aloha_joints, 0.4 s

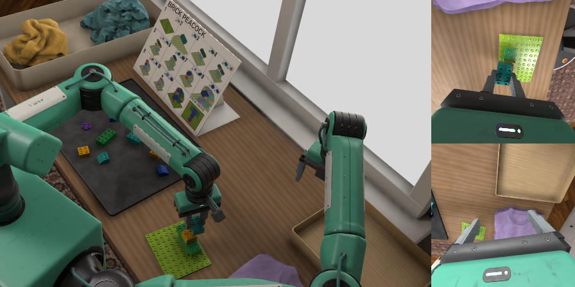R joints 105 57 -88 85 -83 105 -150, 623 -417 278, -1 0 -100, 0 -100 0, 110. L joints 93 -5 -95 92 92 -85 -26, 448 -177 107, 0 0 -100, -85 53 0, 31. Torso joints 528. Camera -204 -578 1225, 60 34 -73, 58 -81 10
[1.615, -0.093, -1.660, 1.597, 1.606, -1.475, -0.448, 0.28, 1.826, 0.990, -1.543, 1.488, -1.448, 1.824, -2.626, 1.00, 0.528]

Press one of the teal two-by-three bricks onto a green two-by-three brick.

[1.594, -0.164, -1.677, 1.593, 1.582, -1.452, -0.261, 0.00, 1.825, 0.990, -1.543, 1.488, -1.449, 1.823, -2.626, 1.00, 0.529]
